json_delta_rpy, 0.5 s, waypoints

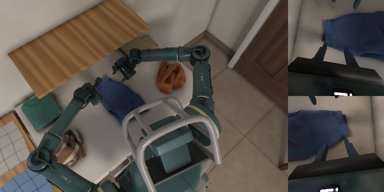R 541 -178 882, 31 37 -87, 94 -1 33, 53. L 540 -36 879, 29 -43 -86, -95 0 -32, 54. Base. Camera 7 129 1891, 31 -30 -90, -68 -73 1

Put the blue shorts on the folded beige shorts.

{"right": {"position": {"x": -109.0, "y": -29.7, "z": 3.5}, "rotation": {"roll": -4.5, "pitch": 14.7, "yaw": -1.5}, "grip": 0.51}, "left": {"position": {"x": -108.8, "y": 9.2, "z": 5.5}, "rotation": {"roll": 7.7, "pitch": 14.6, "yaw": 2.5}}, "base": {"forward": -0.1, "left": 0.0, "turn_left": 0.0}}
